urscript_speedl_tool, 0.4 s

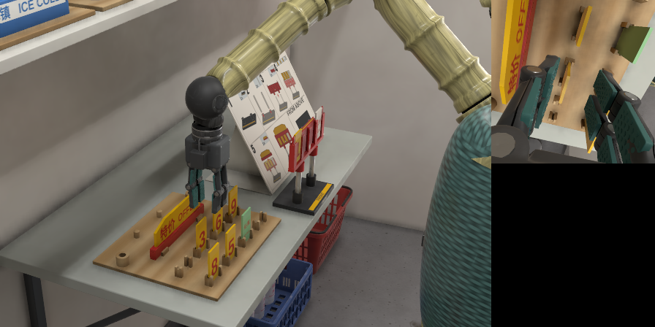R -67 732 1293, 0 100 0, 91 0 -41, 40. Base. Camera 866, 1 45 89, 100 -2 0

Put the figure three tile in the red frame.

speedl(in_tool([-0.044, -0.008, 0.019, 0.00, 0.00, 0.00]), a=5)
rq_move(164)
set_base([0.000, 0.000, 0.000])
